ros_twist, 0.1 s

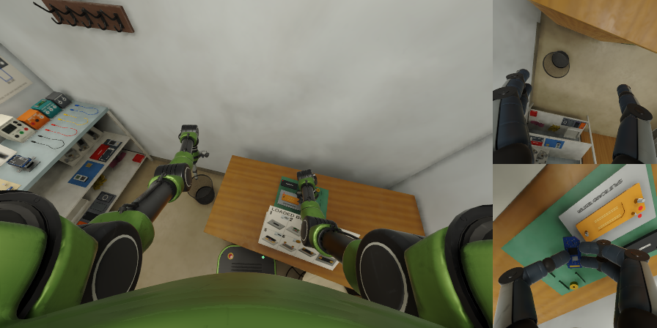R 449 -342 76, 1 -1 -100, 73 68 0, 12, tips 0 -15 129, 12 14 131, -12 14 130. L 596 305 212, 0 0 -100, -100 0 0, 126, tips 0 75 145, 12 -74 147, -12 -74 147. Base. Camera 104 2 1070, 52 2 -86, 3 -100 0

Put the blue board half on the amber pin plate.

right_twist: {linear: {x: 0.037, y: 0.114, z: 0.004}, angular: {x: -0.02, y: 0.02, z: -1.74}}
right_gripper: {position: 0.000}
right_thumb: {thumb_x: 0.000, thumb_y: 0.000, thumb_z: 0.000}
right_index: {index_x: 0.000, index_y: 0.000, index_z: 0.000}
right_middle: {middle_x: 0.000, middle_y: 0.000, middle_z: 0.000}
left_twist: {linear: {x: 0.000, y: 0.000, z: 0.000}, angular: {x: 0.00, y: 0.00, z: 0.00}}
left_gripper: {position: 0.126}
left_thumb: {thumb_x: 0.000, thumb_y: 0.000, thumb_z: 0.000}
left_index: {index_x: 0.000, index_y: 0.000, index_z: 0.000}
left_middle: {middle_x: 0.000, middle_y: 0.000, middle_z: 0.000}
cmd_vel: {linear: {x: 0.000, y: 0.000}, angular: {z: 0.00}}
